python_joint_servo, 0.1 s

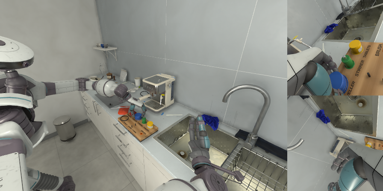R joints 115 91 -111 89 25 54 -117, 683 -590 324, 52 48 70, 47 53 -71, 36, tips 21 30 153, 34 86 155, 9 86 155. L joints 95 30 -82 104 52 -63 42, 722 -71 67, 0 0 -100, -82 58 0, 49, tips 22 -22 153, 33 -91 154, 8 -92 154. Torso joints 487. Base. Camera 217 -811 696, 55 71 -45, 77 -63 -5
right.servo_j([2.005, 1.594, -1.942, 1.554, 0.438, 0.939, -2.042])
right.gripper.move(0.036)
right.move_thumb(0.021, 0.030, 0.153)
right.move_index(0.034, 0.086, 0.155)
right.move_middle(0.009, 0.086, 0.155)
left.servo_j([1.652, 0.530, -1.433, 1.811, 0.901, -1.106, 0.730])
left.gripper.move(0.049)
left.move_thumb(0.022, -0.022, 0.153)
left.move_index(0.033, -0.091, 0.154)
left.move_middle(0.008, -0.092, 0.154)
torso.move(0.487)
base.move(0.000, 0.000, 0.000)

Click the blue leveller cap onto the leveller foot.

right.servo_j([2.004, 1.594, -1.943, 1.554, 0.439, 0.940, -2.043])
left.servo_j([1.656, 0.528, -1.430, 1.809, 0.908, -1.111, 0.726])
left.gripper.move(0.034)
left.move_thumb(0.027, -0.070, 0.137)
left.move_index(0.031, -0.066, 0.148)
left.move_middle(0.008, -0.069, 0.146)
